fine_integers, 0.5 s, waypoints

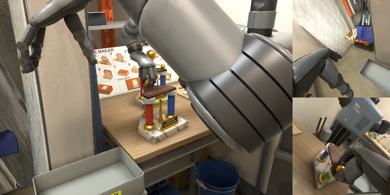R 487 -37 197, 0 1 -100, -98 21 0, 31, tips 17 23 123, 26 70 124, 6 71 125, -13 40 67. L 292 441 408, 0 -1 -100, -64 -77 1, 96, tips 17 13 122, 29 -106 123, 6 -107 125, -18 -107 121. Base. Camera -139 667 509, 62 -69 -38, -75 -66 -3
48674,-3729,19744,-19702,24416,52,3120,1652,2275,12329,2567,7039,12433,560,7052,12476,-1311,4029,6670,29154,44058,40827,29466,-10636,109,9600,1687,1266,12195,2906,-10599,12348,560,-10692,12459,-1799,-10701,12100,0,0,0

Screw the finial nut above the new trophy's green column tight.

48675,-3705,19745,-19693,24435,26,1760,1658,2946,12329,2539,6344,12435,560,6132,12480,-1313,4028,6681,29159,44096,40818,29465,-10635,113,9600,1684,1264,12196,2906,-10598,12349,560,-10691,12459,-1799,-10702,12099,11,0,-1
